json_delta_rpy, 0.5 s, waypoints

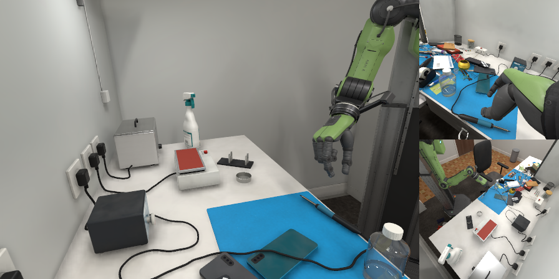R 511 -226 137, 26 23 -94, 80 -59 8, 17, tips 15 24 124, 15 69 125, 6 44 74, -10 40 66. Camera 1092 -201 411, -78 -53 -33, -55 84 -6

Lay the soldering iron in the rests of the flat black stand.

{"arm": {"position": {"x": 0.5, "y": 1.5, "z": -96.9}, "thumb": {"thumb_x": 0.1, "thumb_y": -0.3, "thumb_z": 0.1}, "index": {"index_x": -0.2, "index_y": 0.4, "index_z": 0.0}, "middle": {"middle_x": -0.1, "middle_y": 0.0, "middle_z": 0.0}, "ring": {"ring_x": 0.0, "ring_y": 0.0, "ring_z": 0.1}}}
